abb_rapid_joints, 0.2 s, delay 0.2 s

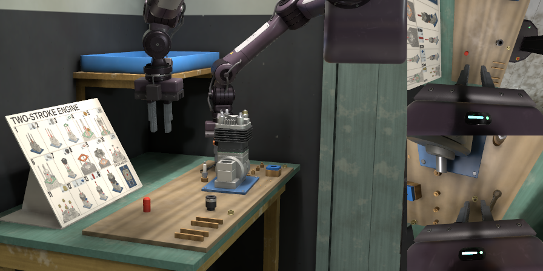R joints 80 41 -127 64 -47 10 10, 522 -361 57, 0 1 -100, 94 34 0, 25. L joints 102 28 -120 90 -60 13 -114, 521 118 233, 1 -11 -99, -100 -5 0, 26. Torso joints 859. Base. Camera -92 1473 475, 34 -92 -17, -94 -35 0
T_ROB_R: MoveAbsJ [80.2,40.9,-126.5,64.5,-47.3,10.3,10.0], vmax, fine, tool0;
T_ROB_R: g_MoveTo 25.2;
T_ROB_L: MoveAbsJ [102.1,28.1,-119.8,90.2,-59.9,13.0,-114.1], vmax, fine, tool0;
T_ROB_L: g_MoveTo 26.2;
Set_torso [859.3];
Set_base [0.0,0.0,0.0];

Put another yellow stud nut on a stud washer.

T_ROB_R: MoveAbsJ [77.8,40.0,-124.9,62.1,-47.1,9.6,14.5], vmax, fine, tool0;
Set_base [0.0,-0.2,0.0];
